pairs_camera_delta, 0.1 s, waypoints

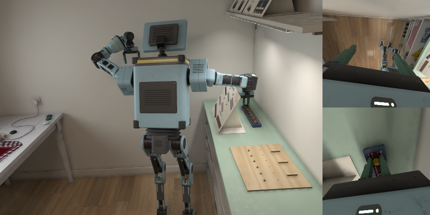R 689 -19 2086, 10 92 39, 99 -7 -9, 21. L -237 -376 2114, 10 92 38, 97 0 -25, 110. Base. Camera 1670, -10 -92 -37

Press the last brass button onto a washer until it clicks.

R: position x=+1 y=+14 z=+1 rotation rx=-0.9 ry=+0.5 rz=+0.3 grip=-20 | L: position x=+2 y=-1 z=-1 rotation rx=-0.2 ry=+0.0 rz=-0.2 | base forward=+0 left=+0 turn_left=+0.0
